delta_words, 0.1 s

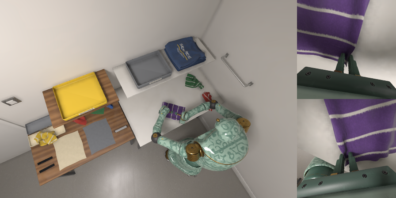R 464 1590 450, 2 100 9, 25 -9 97, 14. L 264 1590 503, 2 100 9, -25 9 -96, 12. Base. Camera 2344, 7 92 39, 100 -7 0

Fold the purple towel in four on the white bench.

R right 1 down 2 away 2 tipaway 0 close 5 L right 1 down 2 away 1 tipaway 0 close 4 B500500500
